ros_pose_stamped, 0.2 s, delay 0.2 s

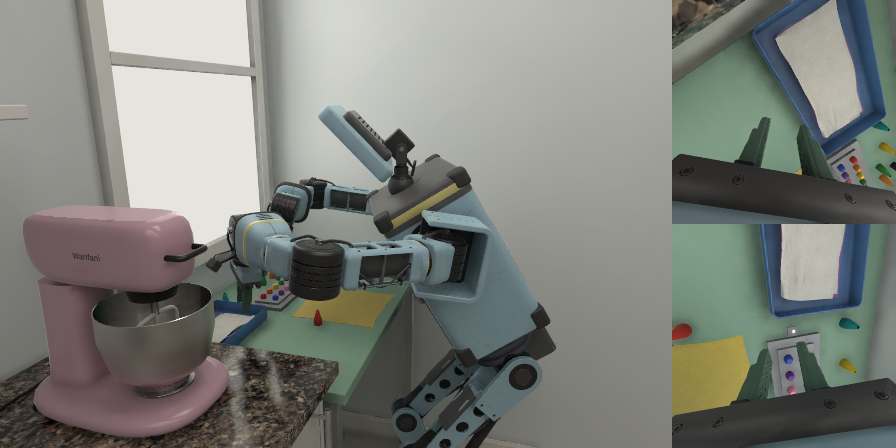R 499 -63 131, 24 -6 -97, 95 -19 25, 32. L 543 149 133, 15 -20 -97, 42 -87 25, 34. Base. Camera 292 1292 609, 1 -97 -24, -100 0 -3
right_pose: {position: {x: 0.4993, y: -0.0626, z: 0.1310}, orientation: {x: 0.769, y: 0.627, z: 0.076, w: 0.101}}
right_gripper: {position: 0.0317}
left_pose: {position: {x: 0.5426, y: 0.1488, z: 0.1326}, orientation: {x: 0.966, y: 0.225, z: 0.050, w: 0.116}}
left_gripper: {position: 0.0342}
base: {forward: 0.0000, left: 0.0000, turn_left: 0.000}

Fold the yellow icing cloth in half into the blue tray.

right_pose: {position: {x: 0.4854, y: -0.0900, z: 0.1392}, orientation: {x: 0.756, y: 0.649, z: 0.056, w: 0.072}}
right_gripper: {position: 0.0367}
left_pose: {position: {x: 0.5198, y: 0.1354, z: 0.1403}, orientation: {x: 0.992, y: 0.084, z: 0.018, w: 0.092}}
left_gripper: {position: 0.0392}
